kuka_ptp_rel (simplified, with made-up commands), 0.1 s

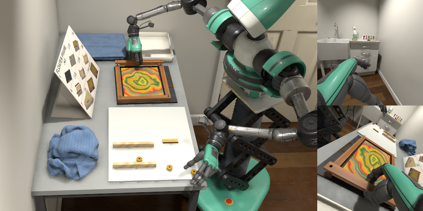R joints 73 94 -89 74 137 -78 -99, 331 -543 56, -12 5 -99, 37 93 0, 19, tips 15 29 124, 25 62 126, 7 63 125, -10 42 56, -22 42 51. L joints 88 74 -104 123 4 -82 153, 550 354 152, 74 -1 -67, -28 -91 -30, 96, tips 15 12 123, 24 -106 124, 6 -106 126, -10 -40 67, -21 -39 59. Torso joints 236. Base. Camera 1194 1163 1300, -40 -67 -63, -88 46 7

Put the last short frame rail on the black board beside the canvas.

R: PTP_REL {A1 -0.10, A2 -0.10, A3 -0.10, A4 -0.14, A5 0.10, A6 0.11, A7 -0.17}
R: GRIP(4.3)
L: GRIP(95.6)
